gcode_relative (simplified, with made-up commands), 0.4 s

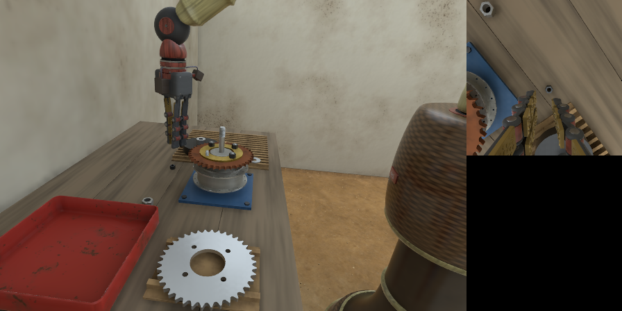R 797 125 97, 0 1 -100, 92 -40 0, 22. Camera 465 744 356, 23 -89 -40, -96 -28 6

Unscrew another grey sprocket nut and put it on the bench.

G91 G1 X-66.6 Y5.7 Z56.5 A0.0 B0.0 C1.4 S22.1
